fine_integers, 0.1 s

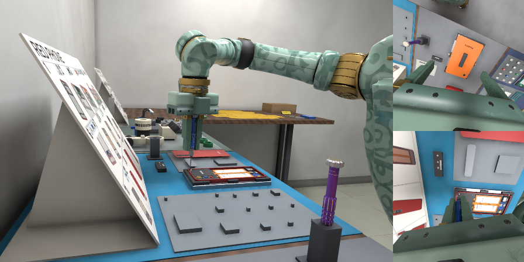R 559 -307 76, 0 -1 -100, -99 -16 0, 13. L 534 224 235, 0 0 -100, 0 100 0, 110. Base. Camera 807 268 221, -40 -90 -18, -91 40 5
55948,-30746,7579,23836,-20327,186,1331,53428,22417,23455,13,-31410,-3,11000,0,0,0

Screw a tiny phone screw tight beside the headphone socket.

55897,-30580,7017,17913,-25760,4,33,53516,22433,23404,14,-31406,-2,11000,1,5,2
